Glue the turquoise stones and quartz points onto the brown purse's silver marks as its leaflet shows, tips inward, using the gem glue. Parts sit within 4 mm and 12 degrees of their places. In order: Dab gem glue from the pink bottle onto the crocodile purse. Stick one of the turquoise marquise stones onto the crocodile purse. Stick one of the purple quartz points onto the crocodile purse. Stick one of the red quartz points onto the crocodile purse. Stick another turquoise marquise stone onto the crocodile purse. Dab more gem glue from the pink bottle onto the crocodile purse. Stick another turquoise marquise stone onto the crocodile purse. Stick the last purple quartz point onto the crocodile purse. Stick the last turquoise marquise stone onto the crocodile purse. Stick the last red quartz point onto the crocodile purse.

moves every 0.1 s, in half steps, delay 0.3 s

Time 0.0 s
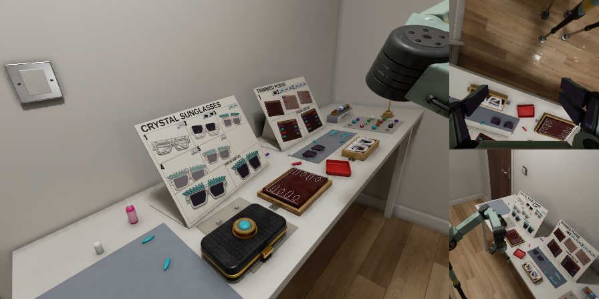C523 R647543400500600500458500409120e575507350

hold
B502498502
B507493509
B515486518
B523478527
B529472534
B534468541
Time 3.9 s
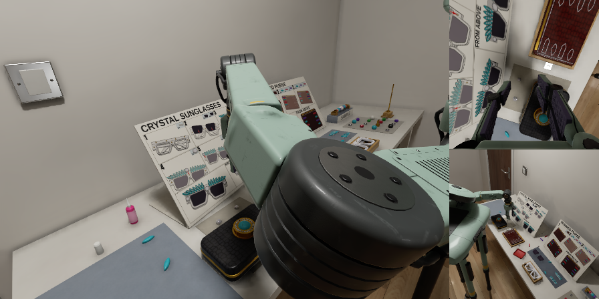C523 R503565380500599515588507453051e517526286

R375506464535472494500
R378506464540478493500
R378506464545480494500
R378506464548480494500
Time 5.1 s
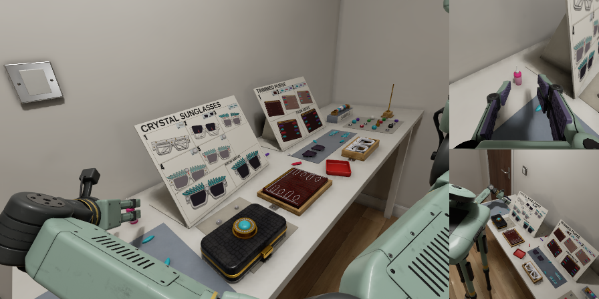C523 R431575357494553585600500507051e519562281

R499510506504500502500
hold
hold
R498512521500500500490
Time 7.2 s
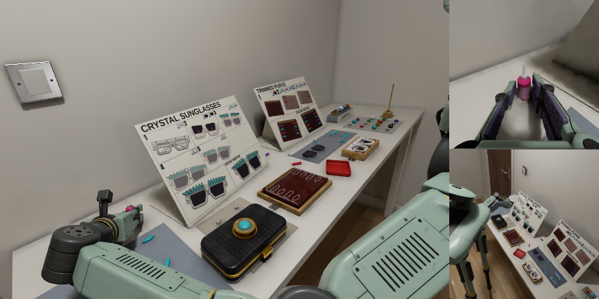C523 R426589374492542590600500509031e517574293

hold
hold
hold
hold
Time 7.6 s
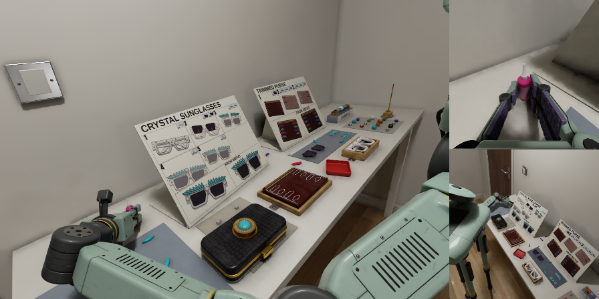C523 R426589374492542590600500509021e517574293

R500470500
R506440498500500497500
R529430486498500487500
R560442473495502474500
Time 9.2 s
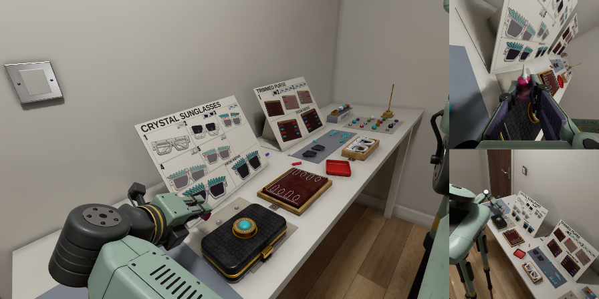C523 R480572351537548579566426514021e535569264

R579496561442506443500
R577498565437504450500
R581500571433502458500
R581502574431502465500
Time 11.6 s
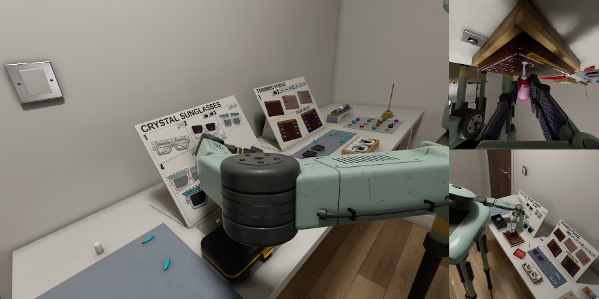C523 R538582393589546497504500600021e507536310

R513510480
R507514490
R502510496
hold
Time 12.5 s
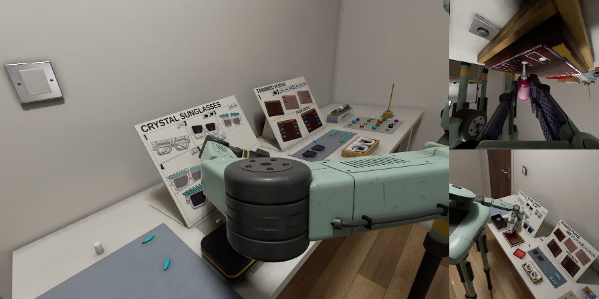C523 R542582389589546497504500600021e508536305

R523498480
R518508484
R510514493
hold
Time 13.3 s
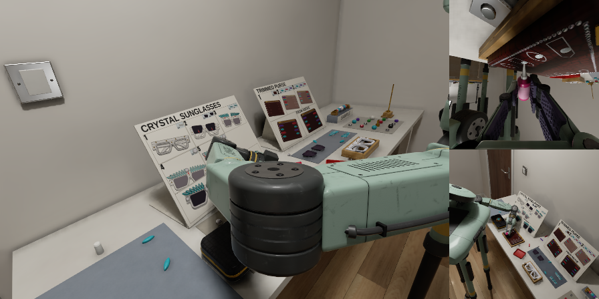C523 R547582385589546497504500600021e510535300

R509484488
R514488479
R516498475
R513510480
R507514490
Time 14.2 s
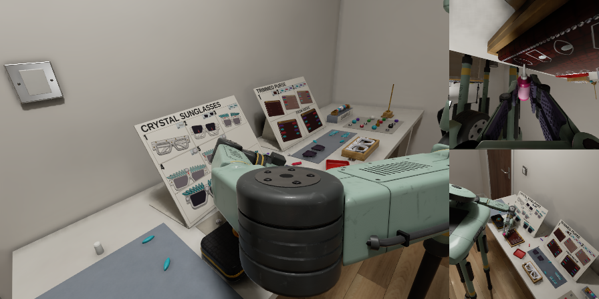C523 R550582380589545497504500600021e512534295

R493480500
R487462500
R490470500
hold
hold
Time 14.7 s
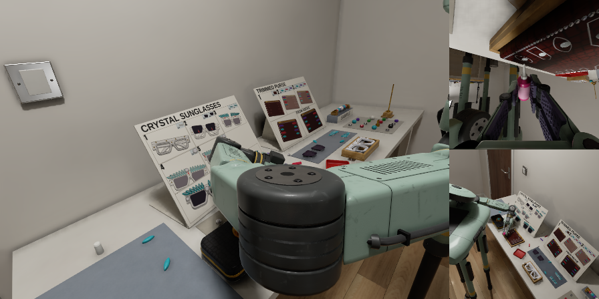C523 R549579380589546497504500600021e512533295

hold
R487482492511500502500
R467468480525498506500
R436472458550496513500e537514417
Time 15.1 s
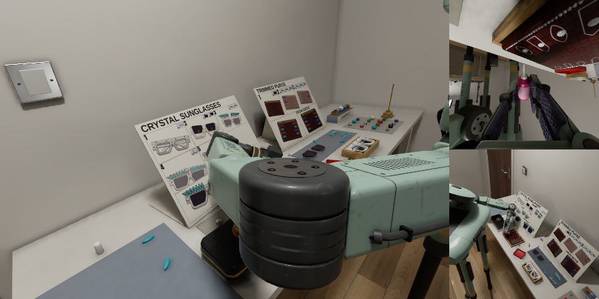C523 R548577380589546497504500600021e512531295

R411488439572496516500e552546393
R397496430582496519500e561578391
R394496429582496523500
R399498436578498531500
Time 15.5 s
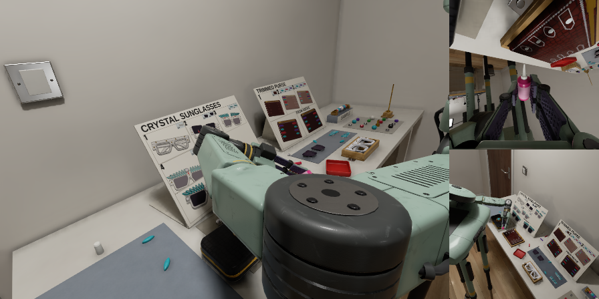C523 R539572373586550511503474597021e516532285

R403500441574500539500
R404502445569498548500
R404504449564496555500
R405504457560496560500
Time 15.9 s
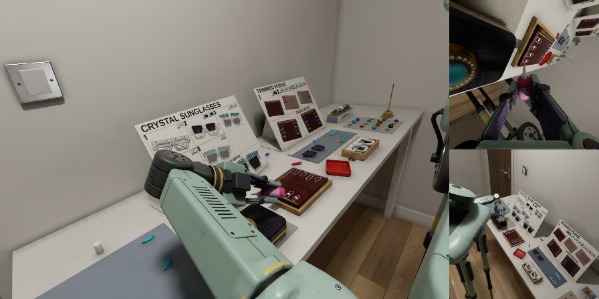C523 R517571359575550544511425565021e529550266

R402504466557496562500
R396506485547496562500
R392508506537496560500
R387508533528496557500
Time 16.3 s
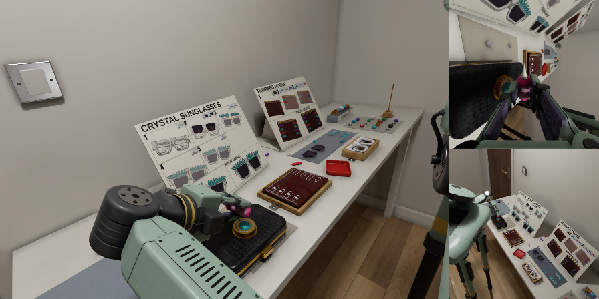C523 R496572348553549569544414527021e537564261

R380508550521496557500
R377508563514494555500
R376508568511494554500
R377508570509494556500
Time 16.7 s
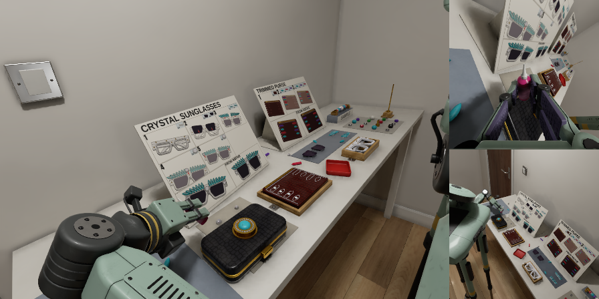C523 R473573350531547583576436508021e535572266

R376508571511494557500
R381512567511492554500
R394520562510492547500
R425540547508494534500
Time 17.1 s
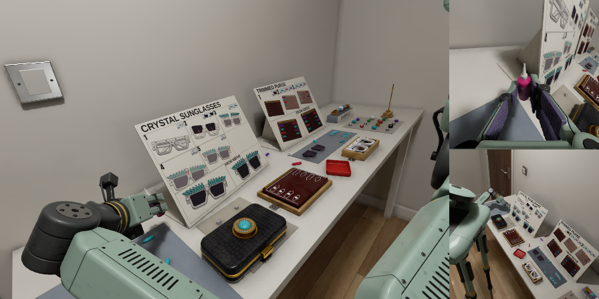C523 R447575363509548587595470506021e524570278

R460558527503496518500
R482560513502498509500
R494548509
R499528506
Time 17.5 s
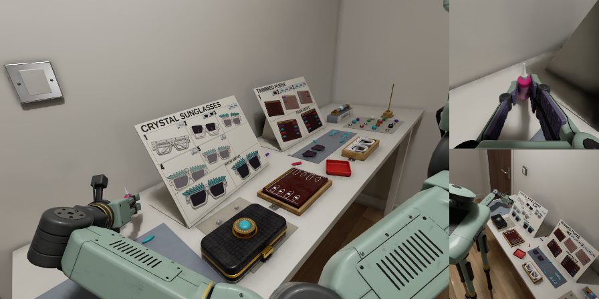C523 R428581373493543590600498509021e517571291

R501510502
hold
hold
R501502502500500500517
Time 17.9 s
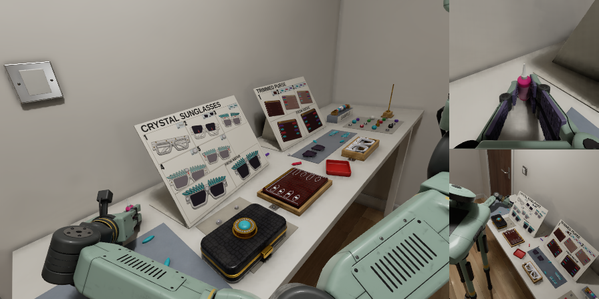C523 R426589375492542590600500509021e517576294

hold
hold
hold
hold
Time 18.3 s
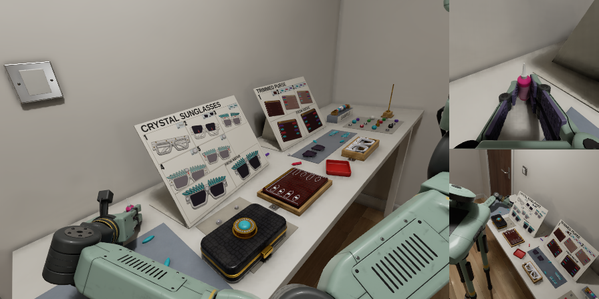C523 R427590375491542590600500509024e518576294

hold
R499498496
R502488469499500498500
R505474441493500500488
R511450434470502500500
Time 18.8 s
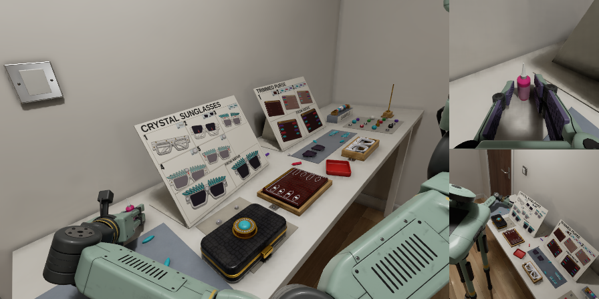C523 R427590375492542590600500509038e518576294

R523436440448508501500
R554448439435522514500
R586478428434536525500
R604498419436546531500
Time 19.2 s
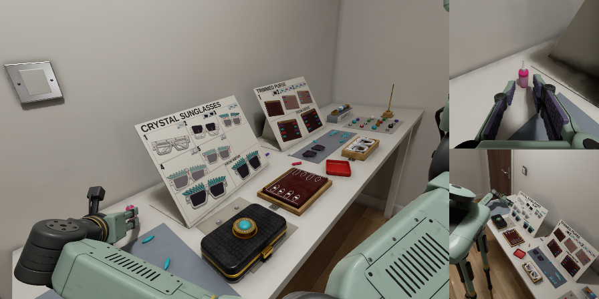C523 R428583364492554584600501508030e518571288

R603502425437552530500
R567504462437558523500
R518506507438562514500
R468510551442560506500
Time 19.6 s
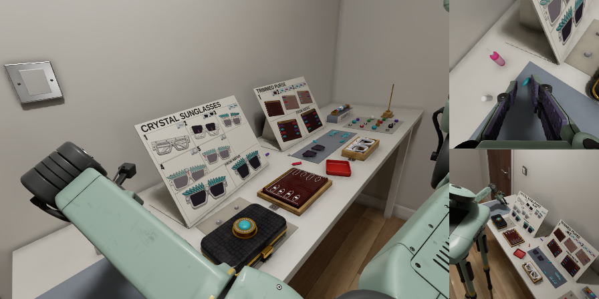C523 R446578348496585552596518478026e522555275

R443516571448554504500
R453528558465538504500
R474538529482518503500
R490530510494506502500
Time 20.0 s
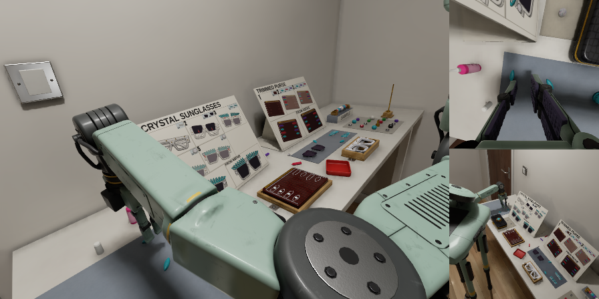C523 R447579351501599512576508435026e517541283

hold
R500502503
hold
R500504500500500500494
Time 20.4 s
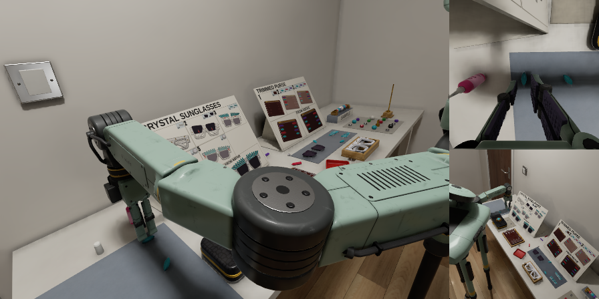C523 R442585357500600500567500425026e510538299

R501520502
R503534500500502500500
R502538499
R500530500
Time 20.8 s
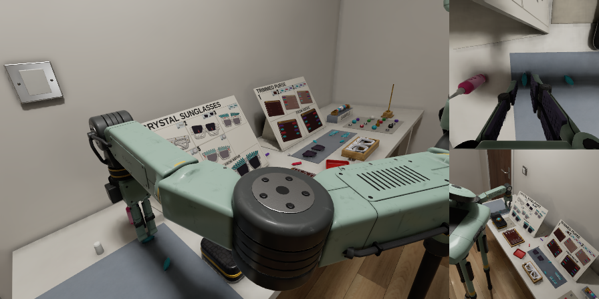C523 R442586357500600500566500425022e510538299

R500516500
R500508500
hold
R500508500500500500496
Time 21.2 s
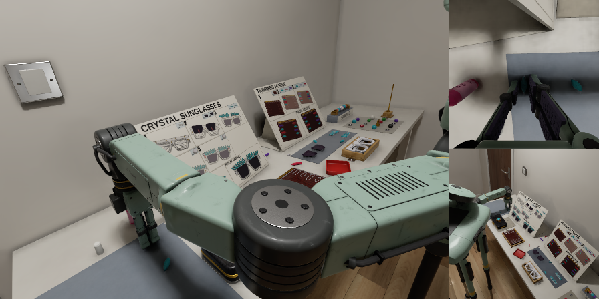C523 R443592357500600500566500425020e510541298

hold
hold
hold
R498508501500500500492
hold
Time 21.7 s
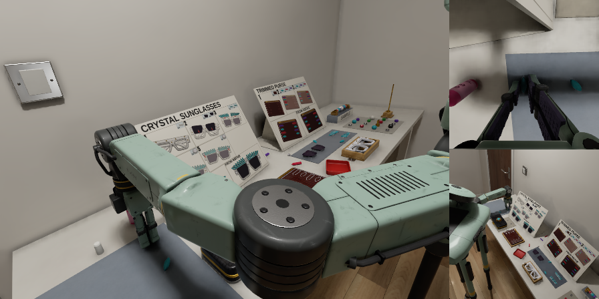C523 R443592357500600500566500425016e510541298

hold
hold
hold
R500506500500500500497
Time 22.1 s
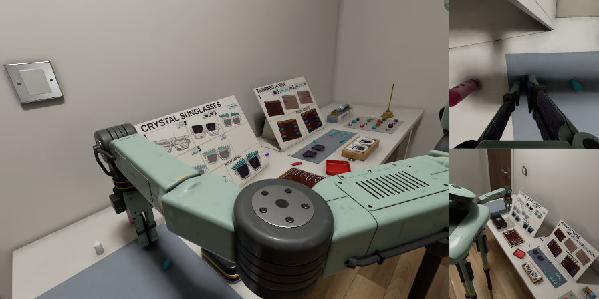C523 R443592357500600500566500424011e510541298

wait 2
R501476502
R504446502
R518422507
R534420512
R558438521500498500500e511460482
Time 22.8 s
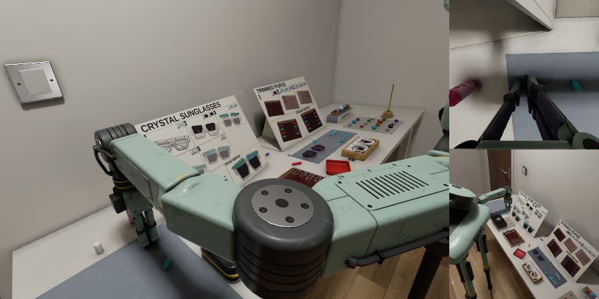C523 R443591357500600500565500424011e510541298

R583462530e519460468
R605482536e518474467
R616494541e516488468
R620500543
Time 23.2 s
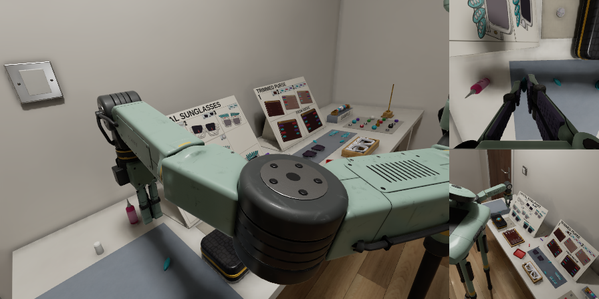C523 R450576360500600500566500425011e511532296

R621502544500498497500
R621502544
R621500544
R622500543
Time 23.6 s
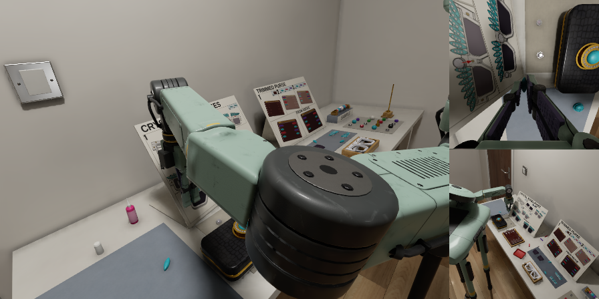C523 R473573368499600500566501425011e515528289

R621500544500498497500
R622502546
R620504543
R609514538
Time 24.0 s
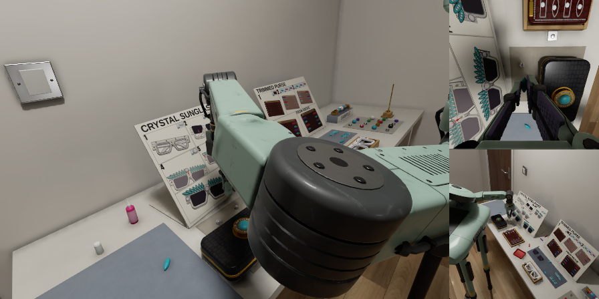C523 R499573377499600500567500426011e515526289

R590528533
R561546524
R534554515
R512548506
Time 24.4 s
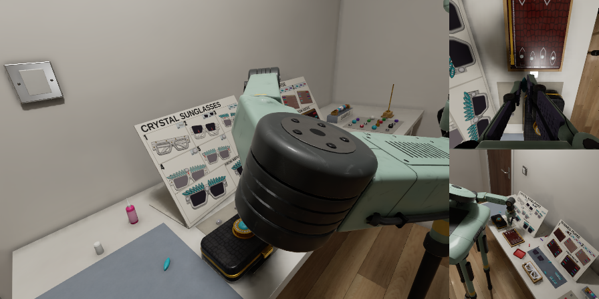C523 R523575386499600499568500426011e513522297

R504536502
R502520499
hold
hold
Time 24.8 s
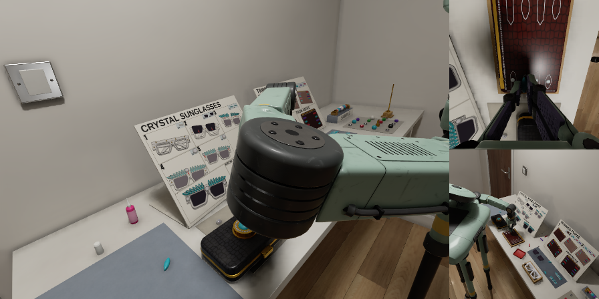C523 R532585389500600499568500426010e511525301

R500504500500500500506
hold
hold
hold
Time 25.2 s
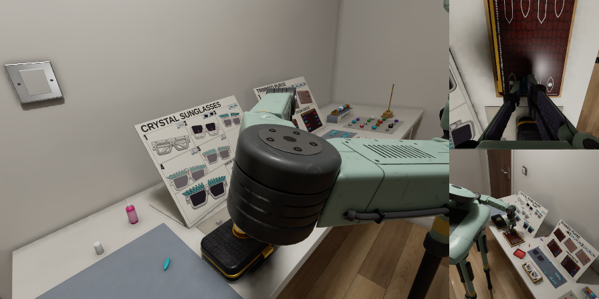C523 R532587389500600500568500426010e511526301

R502500499
R502488499
R504472505
R505456516
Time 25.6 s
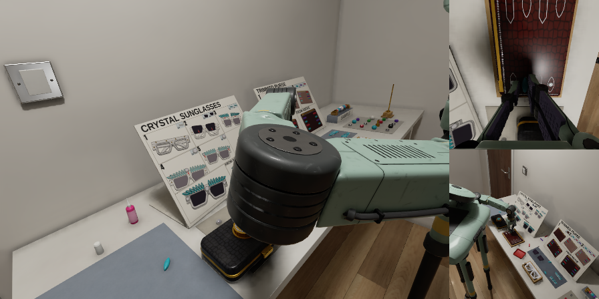C523 R532586389500600500568500426016e511526301

R518460547501498502510
R535480589502498503500
R547496615504498505500
R549500626505498504500
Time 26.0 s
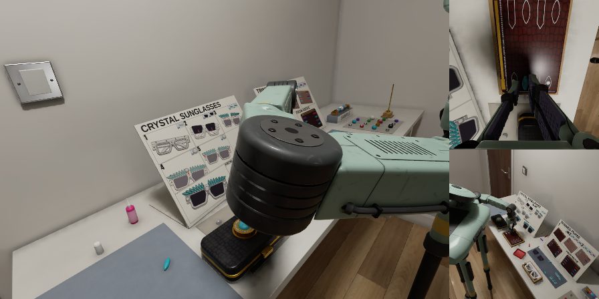C523 R533581390500600500568500426017e511523303

R551500627506498505500
R549500626506498505500e515494629
R541500624506498505500e523500623
R523500620505498504500e527506610
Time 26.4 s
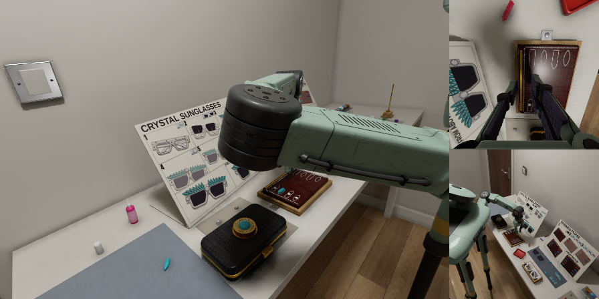C523 R542578412497600502569503428027e509518327

R495500614505498504500
R463502610
R437502605
R428502597
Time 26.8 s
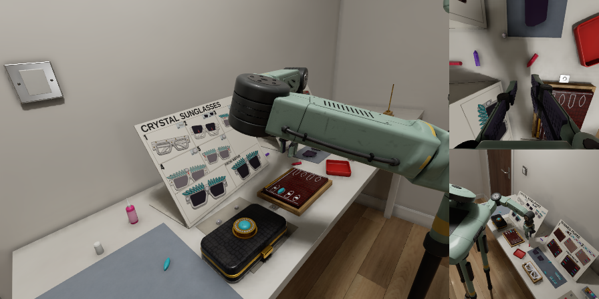C523 R550578438494600505570508429027e514518354

R441516575
R468542537
R489548508
R497526500
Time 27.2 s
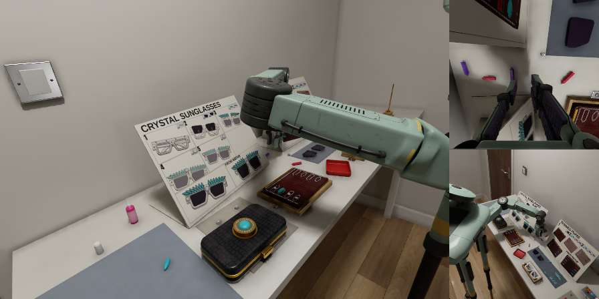C523 R540579461494600505570508429027e520521370

R499506498503500500500
hold
hold
hold
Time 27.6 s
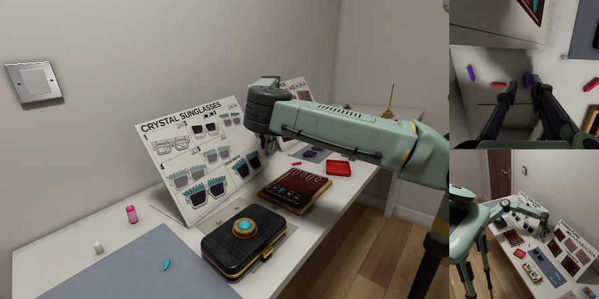C523 R536586466493600506570509429027e521525374

R502518499500500500494
R502534499500498500500
R502536499
R501526502
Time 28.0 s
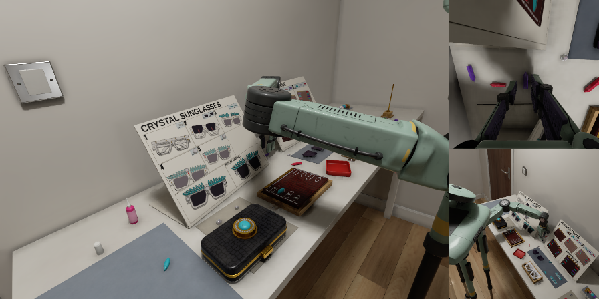C523 R536586465493600507570510429027e520525373

R501516502
R500506500
hold
R500504500500500500497
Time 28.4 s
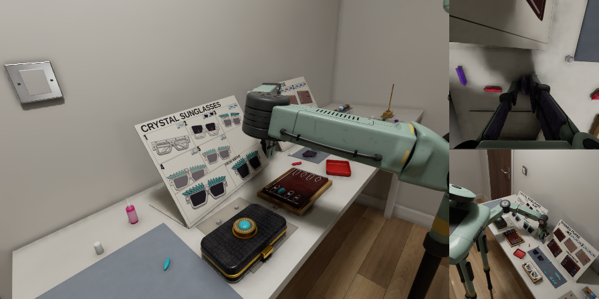C523 R536592465493600507571510430021e520528373

hold
R500504500500500500489
hold
hold
R499502498500500500497
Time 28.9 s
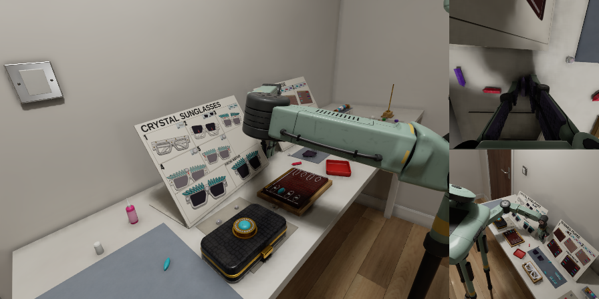C523 R536592465493600507571510430018e520529373

hold
hold
R500502500
hold
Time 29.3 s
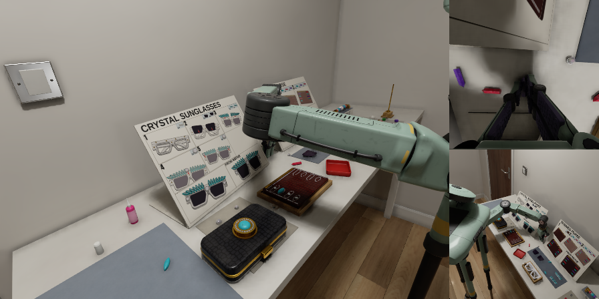C523 R536593465493600507571510430011e520529373

hold
R500472497
R499442488
R496430465
R493440438499502498500
R489464403496502495500
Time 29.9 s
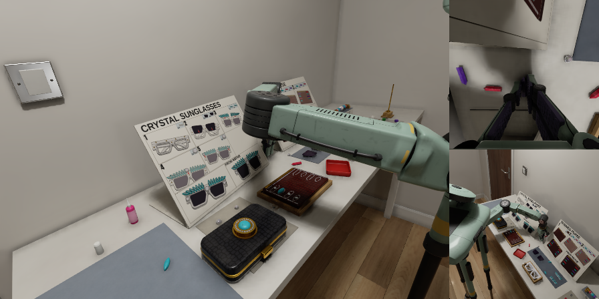C523 R536589465493600507571510430010e520528373

R486486378495502496500
R486498368495502496500
R487500367494502495500
R488500364494502495500
